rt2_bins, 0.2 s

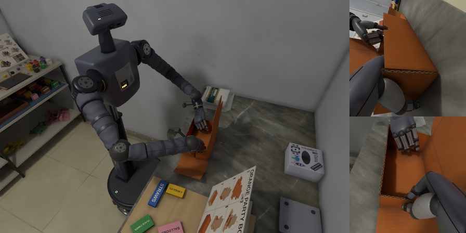R 521 -54 955, -29 0 -96, 29 95 -8, 0, tips 12 40 124, 17 51 125, 6 45 63, -10 43 56, -22 42 50. L 516 162 920, 57 -3 -82, -9 99 -9, 27, tips 15 -11 125, 22 -54 119, 5 -52 116, -12 -53 113, -28 -84 110. Base. Camera 794 -744 1875, -35 66 -67, 89 44 -3

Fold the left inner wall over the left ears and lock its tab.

0 128 128 128 128 128 128 255 128 128 128 128 128 128 128 128 128 128 128 128 128 128 128 128 128 128 128 128 128 100 128 130 127 127 119 130 128 120 131 128 122 130 128 127 128 128 128 128
